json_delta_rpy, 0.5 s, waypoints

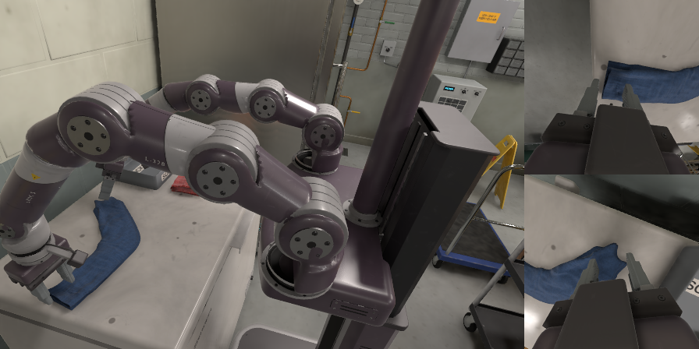R 676 -81 896, 28 28 -92, 53 -84 -10, 52. L 550 246 896, 4 -10 -99, -12 -99 9, 44. Base. Camera 85 551 1484, 14 -83 -54, -97 -23 10

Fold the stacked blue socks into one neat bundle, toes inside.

{"right": {"position": {"x": 3.4, "y": 3.8, "z": -31.3}, "rotation": {"roll": 0.7, "pitch": -1.4, "yaw": 0.5}}, "left": {"position": {"x": -1.5, "y": -3.0, "z": -31.6}, "rotation": {"roll": 0.0, "pitch": 0.1, "yaw": 0.5}, "grip": 0.44}, "base": {"forward": -0.1, "left": -0.2, "turn_left": 0.0}}
